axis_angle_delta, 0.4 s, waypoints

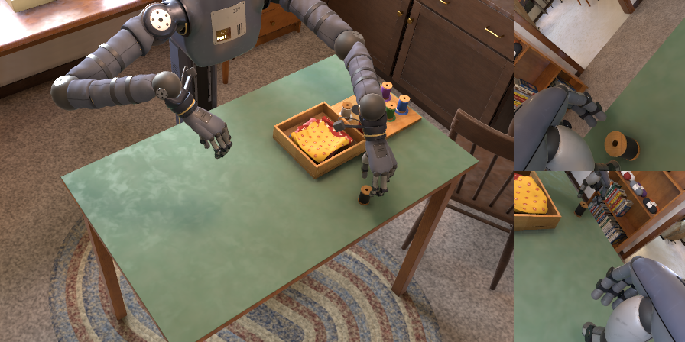R 472 -275 173, 7 5 -100, 81 57 9, 29, tips 15 25 124, 21 69 125, 4 69 125, -13 70 121, -27 72 110. L 753 63 81, 0 1 -100, -96 29 0, 52, tips 15 -13 124, 24 -80 126, 6 -80 125, -10 -40 66, -21 -39 60. Base. Camera 1394 -838 1310, -52 40 -75, 57 82 4

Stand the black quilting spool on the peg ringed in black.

right position: 0.0 0.0 0.0; gripper: 2.9; thumb: 0.0 0.0 0.0; index: 0.0 0.1 -0.1; little: 0.0 0.0 0.0
left position: 0.0 -0.1 -3.8; rotation: -0.95 0.29 0.08 0.5; gripper: 5.2; thumb: 0.0 0.0 0.0; index: 0.0 0.0 0.0; middle: 0.0 0.0 0.0; ring: 0.0 0.0 -0.1; little: 0.0 0.0 -0.1
base: 0.0 0.0 0.0
